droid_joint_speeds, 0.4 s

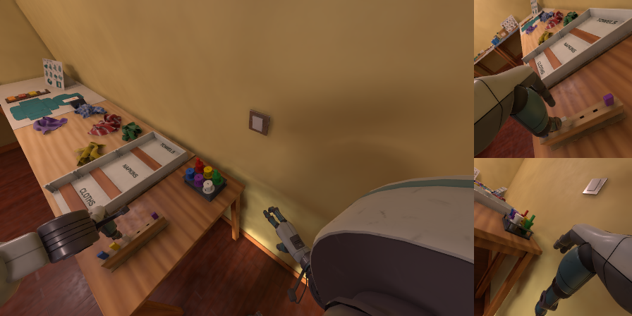R joints -46 -3 14 138 23 -8 -13, 278 -308 73, 57 -10 -82, 80 -14 58, 119, tips 21 -14 152, 30 130 154, 6 130 154. L joints 90 59 -104 130 30 -80 102, 557 218 155, 1 -1 -100, -95 -32 0, 14, tips 21 -34 153, 23 -83 155, 9 -54 93. Torso joints 540. Camera 135 -42 742, 61 -37 -70, -52 -85 0

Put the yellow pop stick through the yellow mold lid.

[0.00, 0.00, 0.00, 0.00, 0.00, 0.00, 0.00, 0.00, 0.000, 0.000, 0.000, 0.000, 0.000, 0.000, 0.000, 0.000, 0.000, -0.06, 0.11, -0.01, 0.04, -0.05, -0.07, 0.18, 0.88, 0.000, 0.000, 0.000, 0.000, 0.000, 0.000, 0.000, 0.000, 0.000, -0.001]
